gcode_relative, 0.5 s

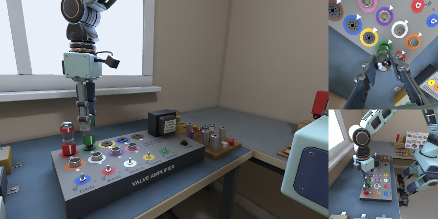R 540 270 139, 0 1 -100, -82 58 1, 30. Base. Camera 51 382 297, 76 -60 -24, -61 -79 5

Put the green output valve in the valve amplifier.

G91 G1 X-0.4 Y0.1 Z-6.0 A0.0 B0.1 C-5.2 S18.5
